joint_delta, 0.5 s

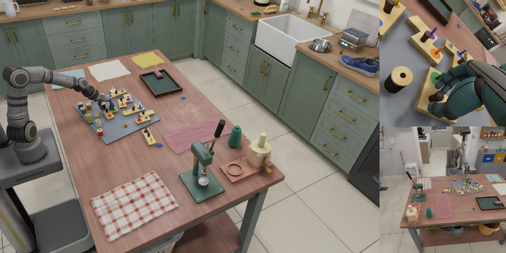R joints -56 12 -36 118 -33 25 61, 485 122 47, 0 0 -100, 98 -21 0, 24, tips 13 21 104, 20 57 105, 6 58 105. Torso joints 522. Base. Camera 222 -1269 1084, 39 65 -65, 87 -48 4

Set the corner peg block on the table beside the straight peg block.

R500505500501499495503486t500506500i500492500m500492500 B500500500
